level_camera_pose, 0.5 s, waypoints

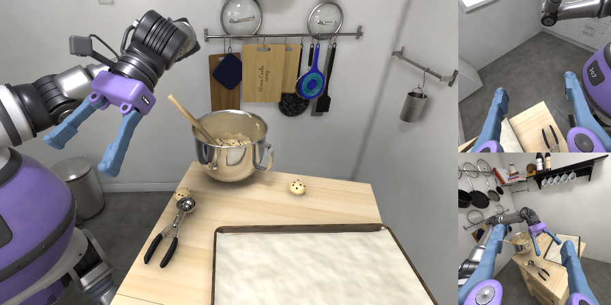R -363 50 272, 87 7 49, 42 41 -81, 100. L -207 211 315, -46 54 -71, -86 -6 51, 100. Camera 551, -1 56 83, 100 1 0
R409513318587507549542541419100 L448553329454554429414494551100

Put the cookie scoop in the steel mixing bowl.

R409513318587507549543541419100 L448579312453565440420498560100
